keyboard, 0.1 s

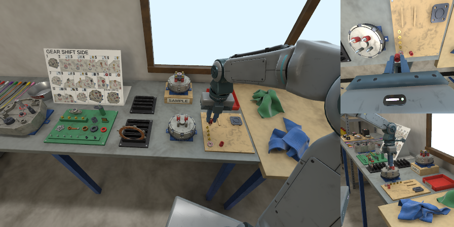R 170 471 419, 0 100 -1, 100 0 -6, 16. Base. Head 21 46. Camera 617, 0 72 69, 100 0 0

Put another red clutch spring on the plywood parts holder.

> d19 f9 s3 x16
